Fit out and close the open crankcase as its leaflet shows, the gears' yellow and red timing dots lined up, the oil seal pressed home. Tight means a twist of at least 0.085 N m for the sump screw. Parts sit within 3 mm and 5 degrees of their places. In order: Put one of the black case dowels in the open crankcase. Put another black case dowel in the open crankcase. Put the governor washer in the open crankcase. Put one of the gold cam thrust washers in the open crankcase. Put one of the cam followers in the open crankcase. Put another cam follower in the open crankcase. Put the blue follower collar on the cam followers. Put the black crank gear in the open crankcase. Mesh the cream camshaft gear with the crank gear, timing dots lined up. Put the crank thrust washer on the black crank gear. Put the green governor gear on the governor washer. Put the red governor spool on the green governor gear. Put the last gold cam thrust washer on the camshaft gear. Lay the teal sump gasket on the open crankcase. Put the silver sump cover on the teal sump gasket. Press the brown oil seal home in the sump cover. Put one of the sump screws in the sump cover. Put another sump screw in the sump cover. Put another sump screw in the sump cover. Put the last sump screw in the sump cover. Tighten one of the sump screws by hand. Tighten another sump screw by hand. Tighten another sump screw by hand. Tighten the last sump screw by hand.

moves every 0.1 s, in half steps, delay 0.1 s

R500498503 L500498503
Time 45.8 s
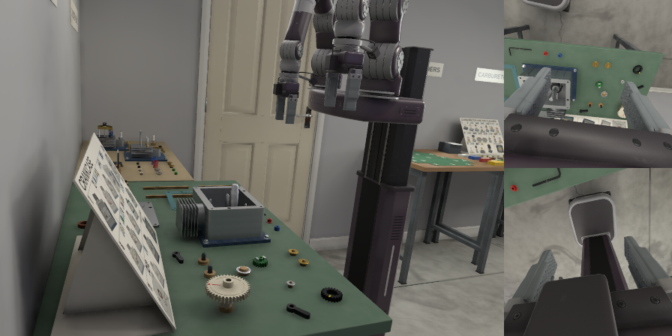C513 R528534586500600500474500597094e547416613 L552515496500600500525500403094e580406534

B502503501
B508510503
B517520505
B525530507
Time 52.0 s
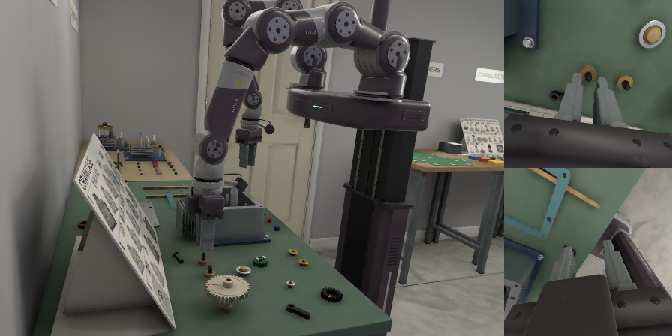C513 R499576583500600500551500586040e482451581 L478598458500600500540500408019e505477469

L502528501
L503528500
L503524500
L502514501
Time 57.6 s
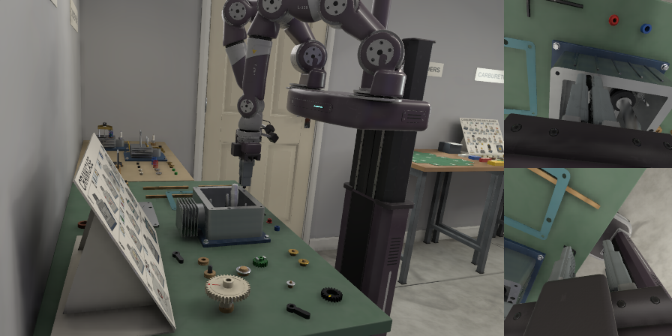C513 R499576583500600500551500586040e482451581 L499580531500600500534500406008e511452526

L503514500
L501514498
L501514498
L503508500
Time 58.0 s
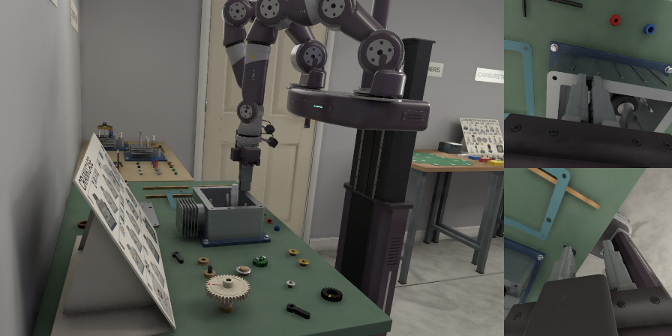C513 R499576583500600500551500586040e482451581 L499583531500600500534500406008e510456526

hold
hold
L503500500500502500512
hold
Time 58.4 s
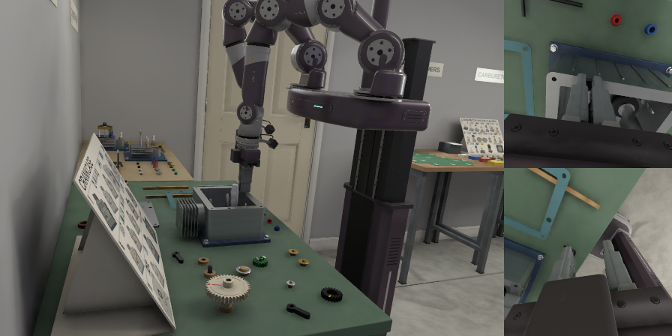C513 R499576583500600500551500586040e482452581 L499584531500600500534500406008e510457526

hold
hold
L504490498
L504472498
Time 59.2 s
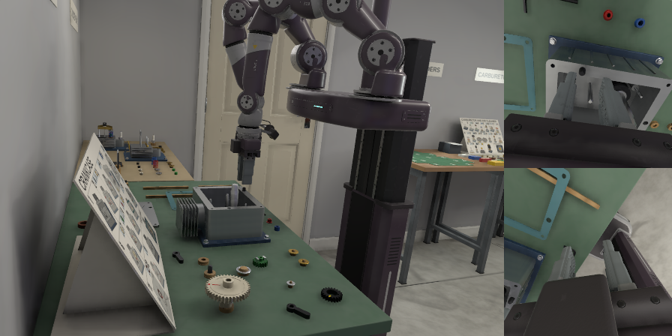C513 R499576583500600500551500586040e482452581 L499575527500600500534500406032e511450523

L486462412500502500500
L485480404
L485494399497502500500
L482498397497504500500
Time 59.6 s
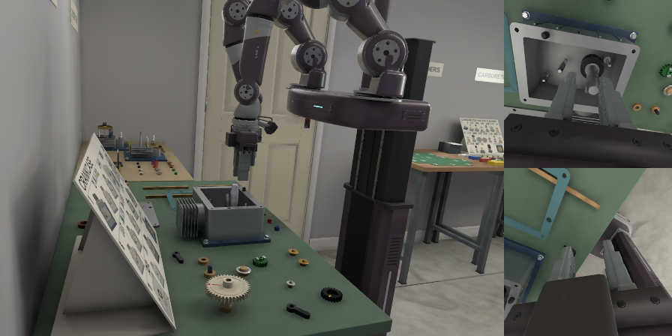C513 R499576583500600500551500586040e482452581 L495569508500600501533500406032e511443508

L483508400
L483522402
L485536404500502500500
L485544404
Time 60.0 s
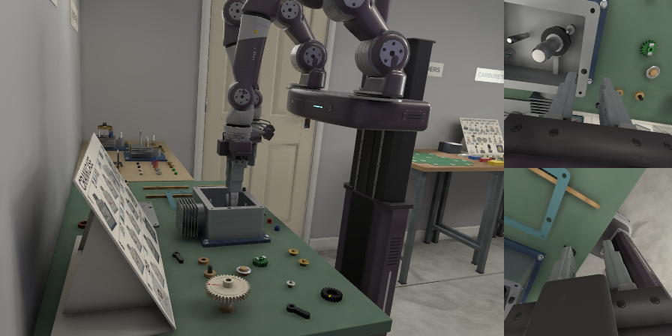C513 R499576583500600500551500586040e482451581 L491572487500600500531500405032e509445491

L484546405497502500500
Re502500501 L485546406e490552431
L484546408499502502500e494556432
L482546407499502502500e501556437
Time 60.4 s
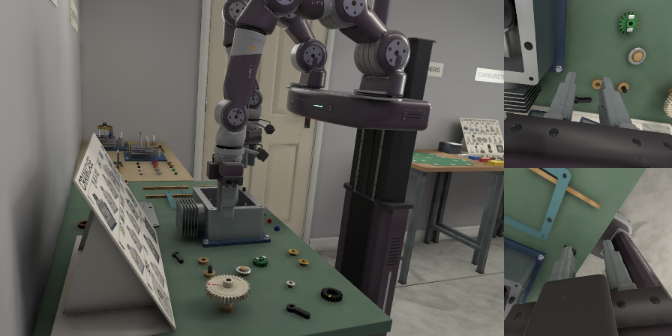C513 R499576583500600500551500586040e483451581 L487583464501600501529501404032e507459471

L484546408
L485542414497502500500
L490538431
L494534457
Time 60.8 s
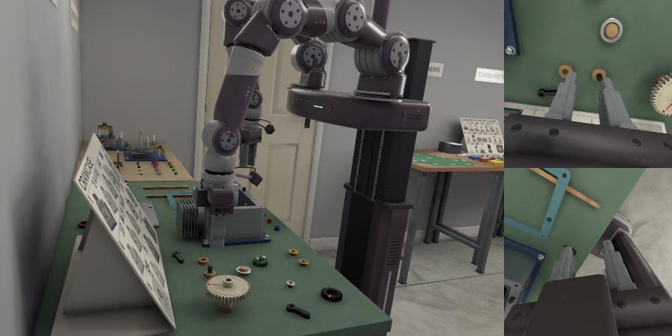C513 R499576583500600500551500586040e483451581 L484592448501600501528501404032e509468462

L498522479
L500510493499502502500
hold
hold
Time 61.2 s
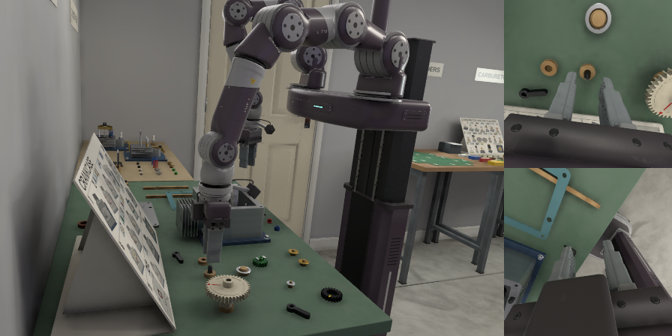C513 R499576583500600500551500586040e483451581 L483596444500600500527500404032e509475459

hold
L500510503500500500487
L499524502
L499526502
L502524501
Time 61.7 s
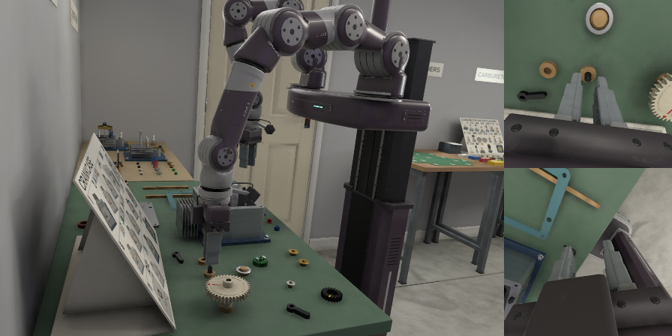C513 R499576583500600500551500586040e483451581 L483599444500600500527500404019e509479459

L502518501
L502512501
L502506501
hold
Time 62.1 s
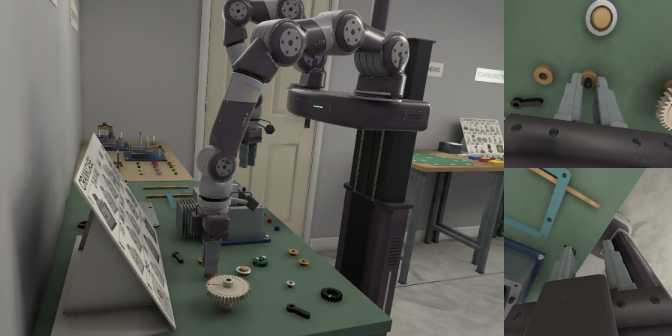C513 R499576583500600500551500586040e483451581 L483603444500600500527500404019e509482459

hold
L502498501499500502481
hold
hold
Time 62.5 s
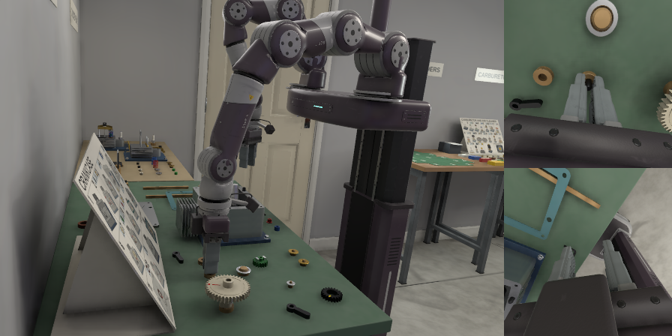C513 R499576583500600500551500586040e483451581 L483603444500600500527500404009e509482459

hold
L503494500
L503476500
L502456504
L503446517
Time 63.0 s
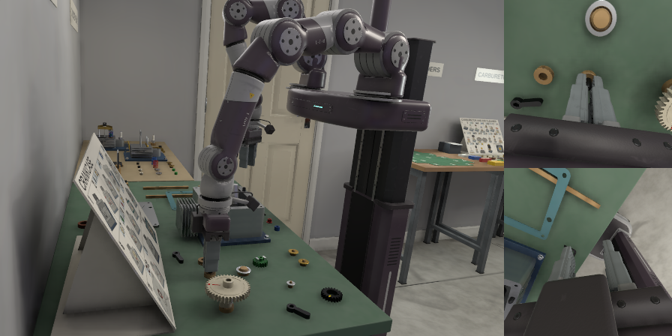C513 R499576583500600500551500586040e483451581 L483602444499600500527500404008e509480459

L507444535501498498500
L511446561501496498500
L513450585
L516450599500496500500
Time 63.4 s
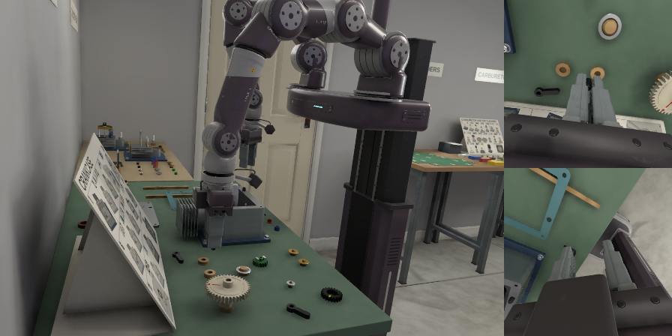C513 R499576583500600500551500586040e483451581 L484590451499600500529500404008e508467463

L518450603501496498500
L518450603501496498500
L517452600503496500500
L518466593503496500500
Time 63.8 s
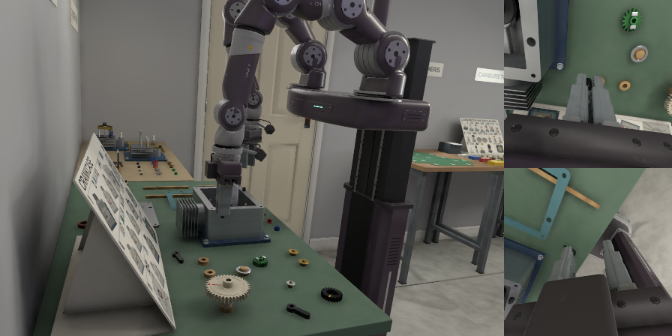C513 R499576583500600500551500586040e483451581 L487579473500600499531499405008e507454478

L515482579501496498500
L509504553
L504518530
L502516511
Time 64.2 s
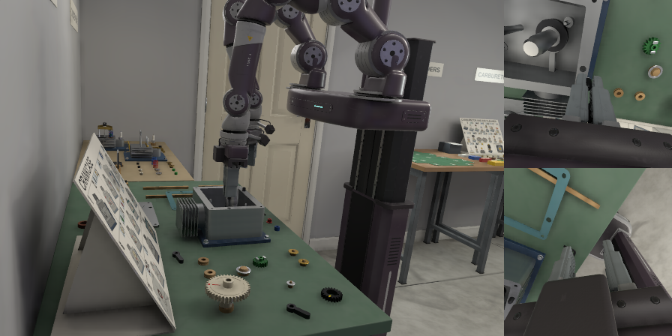C513 R499576583500600500551500586040e483451581 L490576490500600499534499406008e506451492

L502506501
hold
hold
L503508500
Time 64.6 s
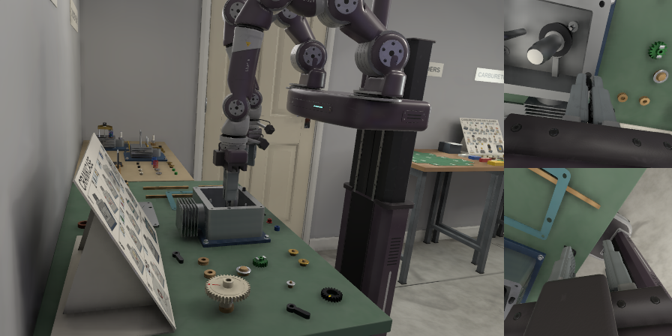C513 R499576583500600500551500586040e483451581 L490578490500600500534500406008e506452492

L503520500
L503522500
L502518501
L502514501
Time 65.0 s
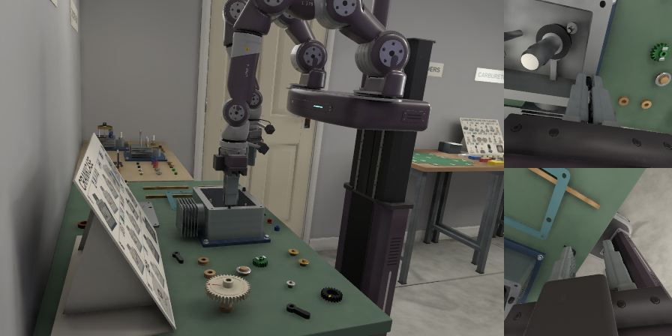C513 R499576583500600500551500586040e483451581 L490581490500600500534500406008e504455491

L503512500
hold
hold
L503500500500500500512
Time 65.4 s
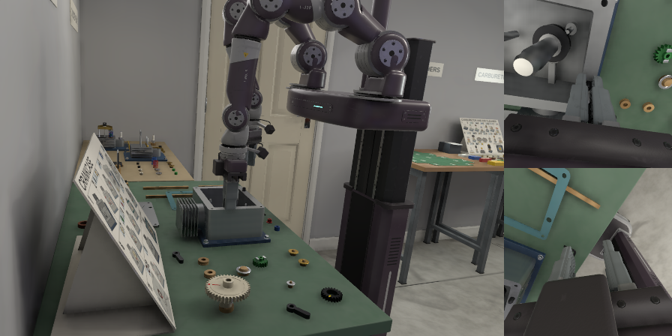C513 R499576583500600500551500586040e483451581 L490584490500600500534500406008e504457491

hold
hold
L500498500
L500494500
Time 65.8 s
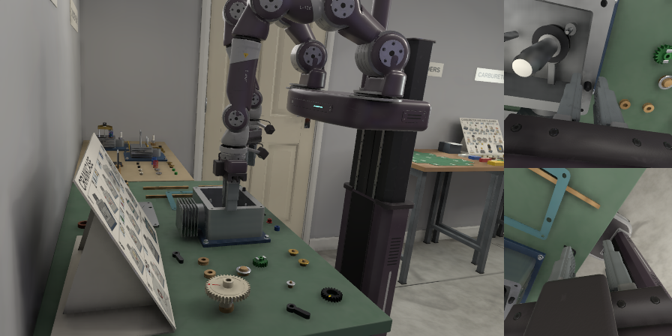C513 R499576583500600500551500586040e483451581 L490584490500600500534500406020e504457491

L503478500
L505464496499500502522
L517466483
L528476464
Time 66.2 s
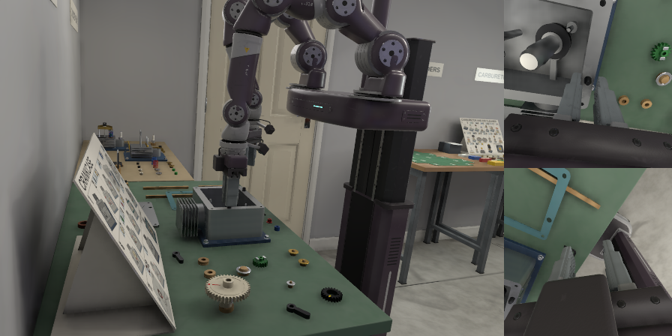C513 R499576583500600500551500586040e483451581 L490580490500600499534500406032e505453491

L543492440
L556508420501498498500
L563524415e517522414
L561534413e520534409
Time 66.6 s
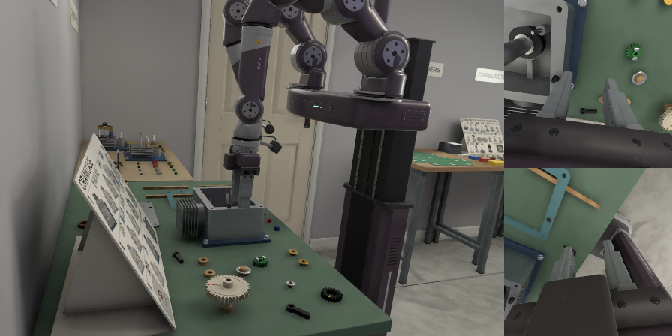C513 R499576583500600500551500586040e483451581 L500579476500600500534500406042e509452475

L558538414e529536410
L556538414e534538414
L558538414497498500500e541538414
L562538416e548540414
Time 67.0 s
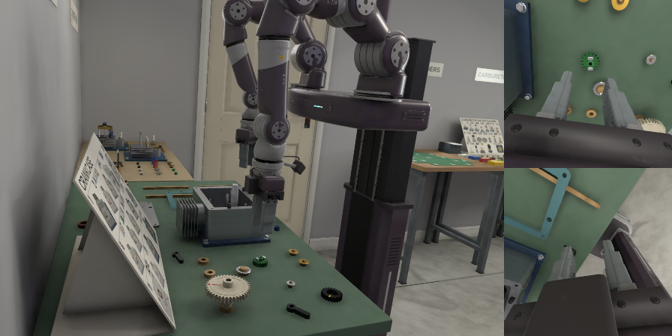C513 R499576583500600500551500586040e483451581 L511586460500600501534501406042e515458461

L559538419
L553536428
L539532449
L522526472
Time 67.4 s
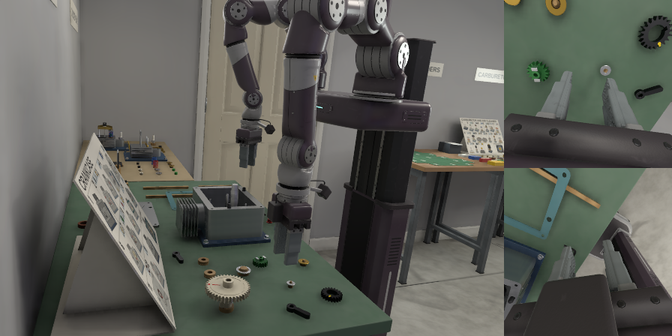C513 R499576583500600500551500586040e483451582 L524594442500600501535501406042e526466444

L510514490
L501504498
hold
L502498501
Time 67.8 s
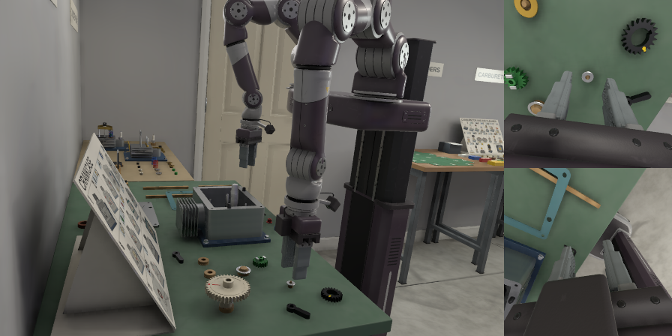C513 R499576583500600500551500586040e483451581 L526598438500600500535500406042e529470440

L502500501500500500490
L502516501
L502532501
L502534501
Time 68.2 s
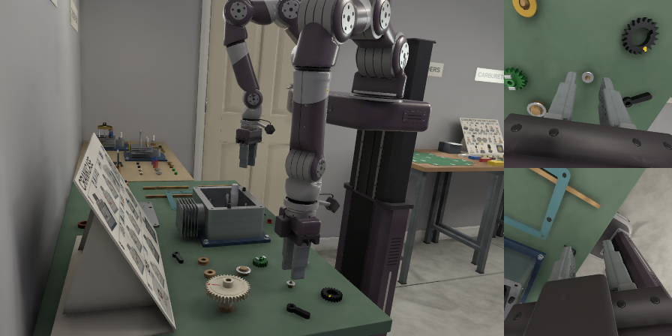C513 R499576583500600500551500586040e483451581 L527601438500600500535500406032e529474440

L502528501
L502520501
L502512501
hold
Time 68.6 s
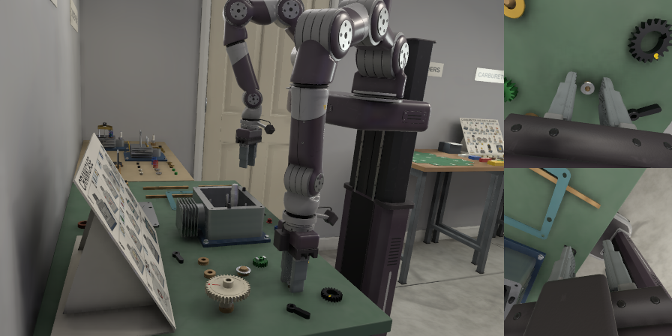C513 R499576583500600500551500586040e483451581 L527606438500600500535500406032e529479440

hold
hold
L502500501
L502498501500500500479
hold
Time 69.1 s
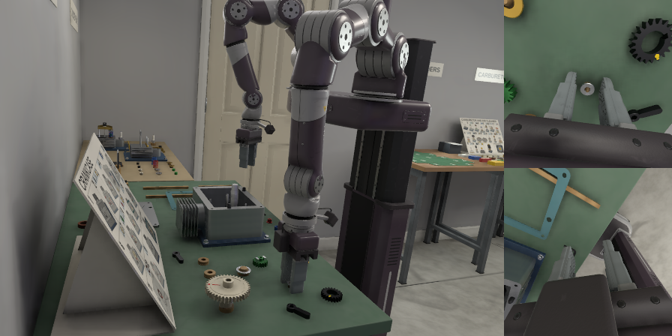C513 R499576583500600500551500586040e483451581 L527607438500600500535500406032e529479440

hold
hold
L502494501
L502478501
L500460503
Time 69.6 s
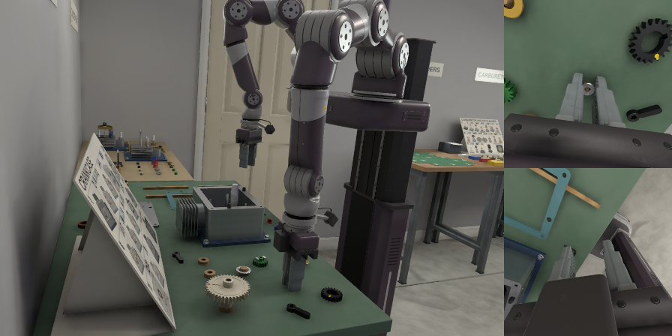C513 R499576583500600500551500586040e483451581 L527606438500600500535500406017e529477440

L498450510
L494448523
L484454547
L474462572
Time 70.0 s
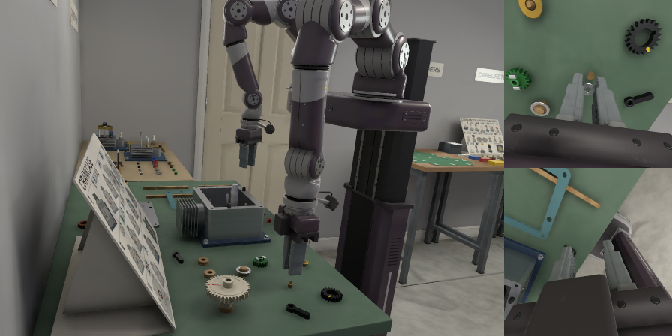C513 R499576583500600500551500586040e483451581 L525595441500600500535500406017e526467444

L468464587
L465462595
L464462597502502501500
L466462596
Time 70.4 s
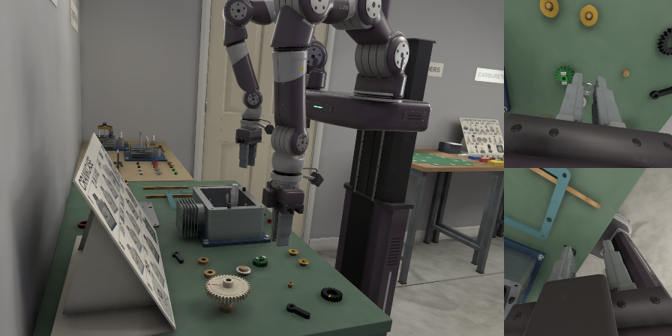C513 R499576583500600500551500586040e483451581 L519588457500600499535499406017e518461456

L466462593
L465462595
L465466598
L466470596
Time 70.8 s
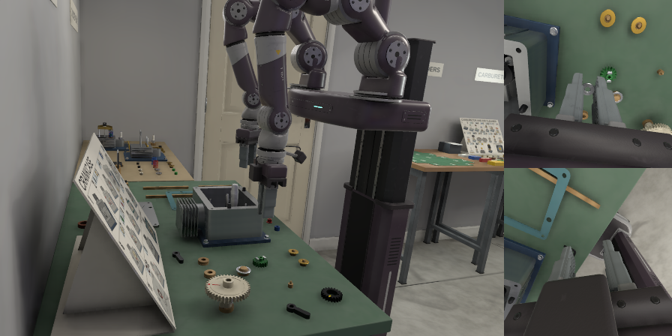C513 R499576583500600500551500586040e483451581 L511580478500600499535499406017e510452477

L464478592502502501500
L466488586
L476502566
L483516542
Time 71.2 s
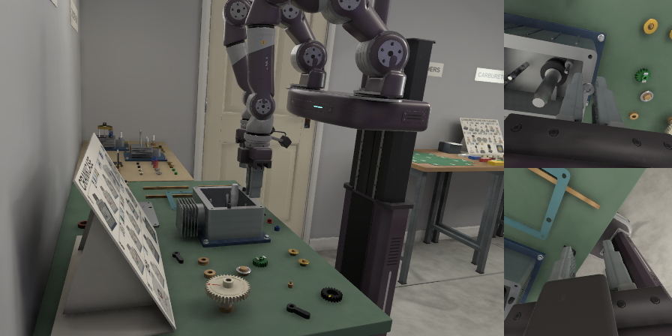C513 R499576583500600500551500586040e483451581 L504576498500600499534499406017e507448498

L492530519
L499536504
L501524498
hold
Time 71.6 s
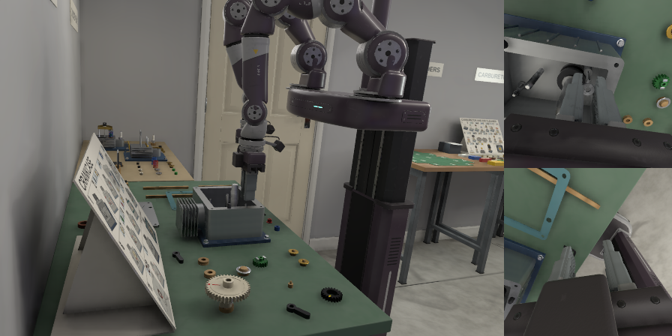C513 R499576583500600500551500586040e483451581 L501582503500600500534500406017e505454503

hold
hold
L503510500
L501520498
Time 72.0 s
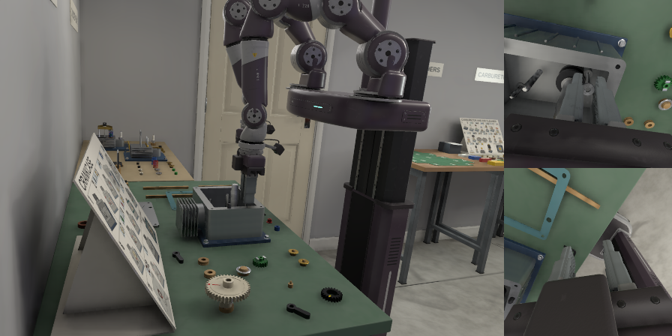C513 R499576583500600500551500586040e483451581 L501583503500600500534500406017e505455503

L501516498
L503508500
L503506500
L503506500
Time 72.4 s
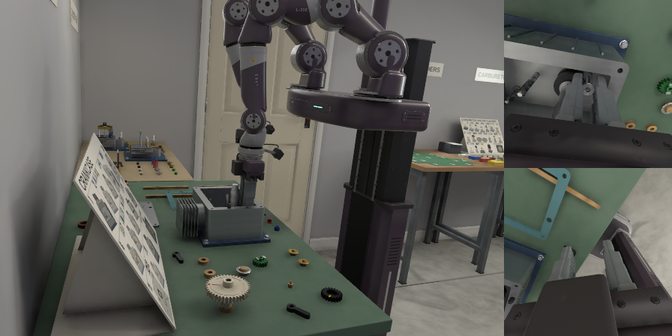C513 R499576583500600500551500586040e483451581 L501586503500600500534500406017e504458503

L503504500
L502504501
L502506501
L503508500
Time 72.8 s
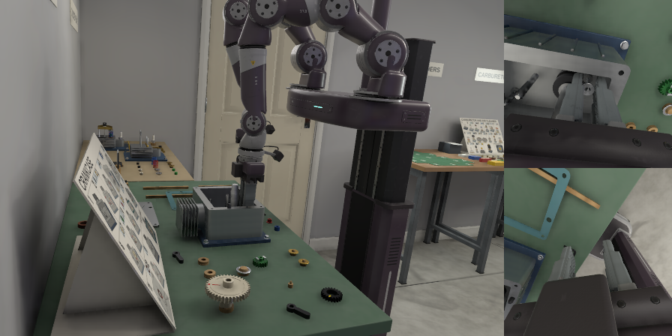C513 R499576583500600500551500586040e483451581 L501587503500600500534500406017e504460503

L503508500
L500508500
L500506500
hold
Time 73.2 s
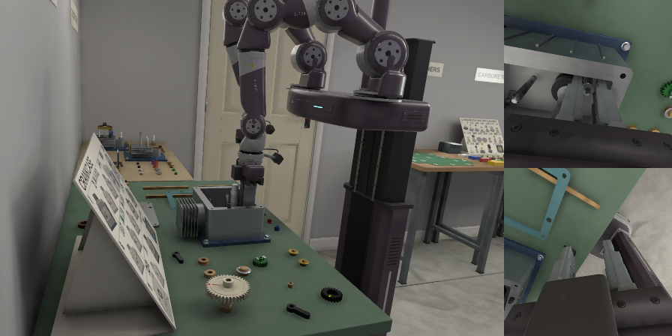C513 R499576583500600500551500586040e483451581 L501590503500600500534500406017e503462503

hold
L503498500
L503498500500500500510
L503498500500500500504
hold
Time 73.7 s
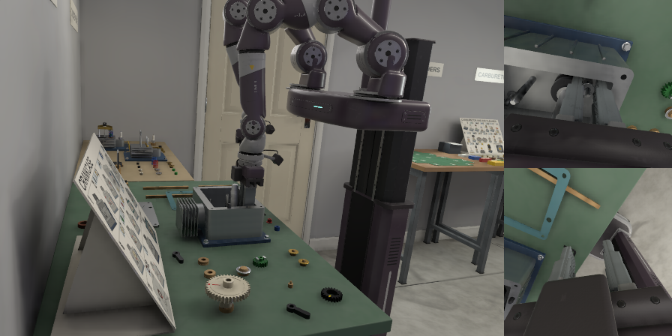C513 R499576583500600500551500586040e483451581 L501590503500600500534500406027e503462502

hold
L503496500
L503480500
L503462500
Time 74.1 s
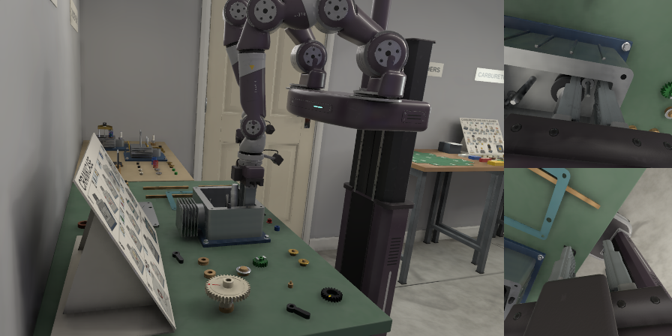C513 R499576583500600500551500586040e483451581 L501589503500600500534500406021e503460503

L504446498
L509442494500500500529
L523458482500498500500
L540480467500494500500
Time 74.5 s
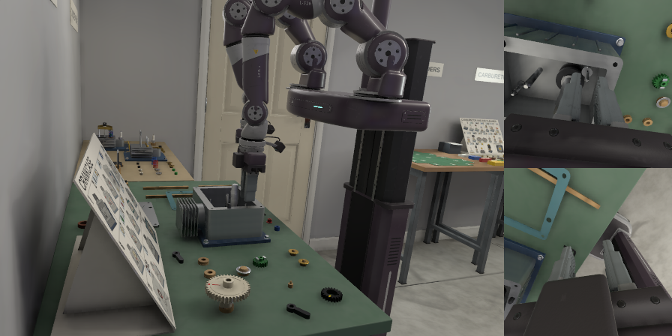C513 R499576583500600500551500586040e483451581 L502579503500600500534500406030e506452502

Re502500501 L560494449500492500500e501494450
L573500439500492500500
L573506441500492500500
L562514451498492499500
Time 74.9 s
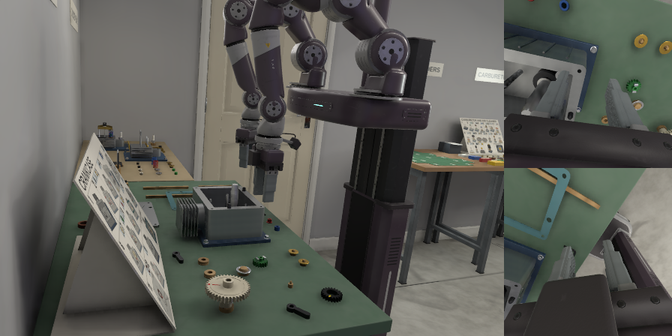C513 R499576583500600500551500586040e483451581 L513577493499600500539500408050e508449491

L554534458498494499500
L548558460498494499500
L545572461
L543572464499496502500
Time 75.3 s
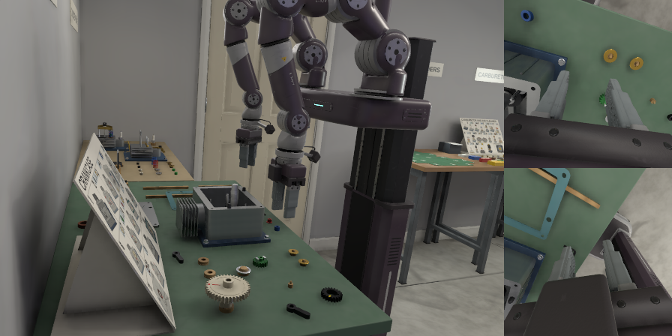C513 R499576583500600500551500586040e483451581 L526586482500600500544500410050e510463473

L533558474499496502500
L519540487
L511522495
hold
